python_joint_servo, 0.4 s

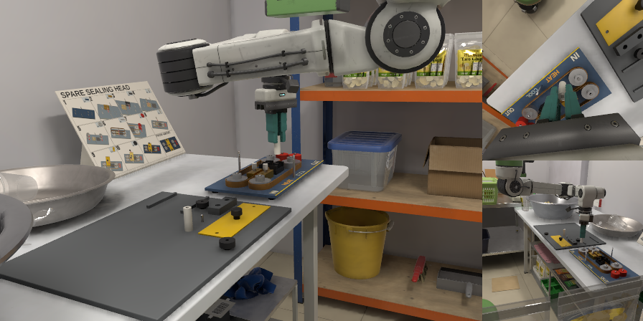R joints -17 84 85 108 -85 -97 -62, 660 -255 141, 0 0 -100, 49 87 0, 14. Torso joints 316. Base. Camera 206 779 348, 46 -86 -23, -88 -47 -4
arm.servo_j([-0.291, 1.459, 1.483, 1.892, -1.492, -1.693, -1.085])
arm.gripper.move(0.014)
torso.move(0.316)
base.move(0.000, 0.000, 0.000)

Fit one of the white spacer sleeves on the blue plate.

arm.servo_j([-0.083, 1.462, 1.484, 1.745, -1.477, -1.675, -1.144])
arm.gripper.move(0.008)
